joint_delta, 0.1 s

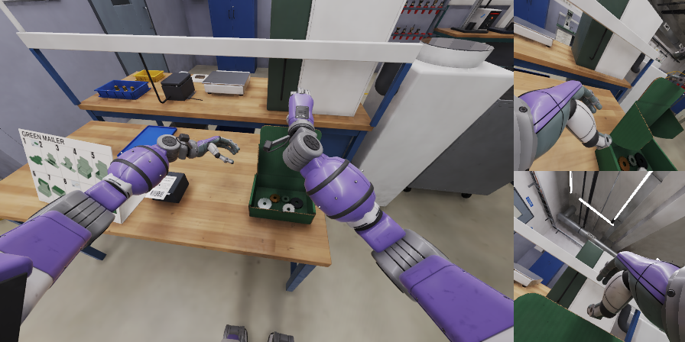R joints 48 16 -46 99 -38 -54 66, 621 -41 354, 85 0 -53, 53 -1 85, 51, tips 15 14 124, 21 80 125, 4 80 125, -12 81 122. L joints 50 38 -41 62 116 -45 -5, 569 161 188, -7 -87 -49, -100 8 0, 54, tips 15 -12 124, 21 -81 125, 4 -81 125, -12 -82 122. Torso joints 531. Base. Head 7 47. Camera 93 10 626, 67 9 -73, 13 -99 0

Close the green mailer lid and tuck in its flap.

R490500499499488505509501t500500500i500500500m500500500r500500500 L500500500500500500500499t500499500i500500500m500500500r500500500 B500500500 E499500
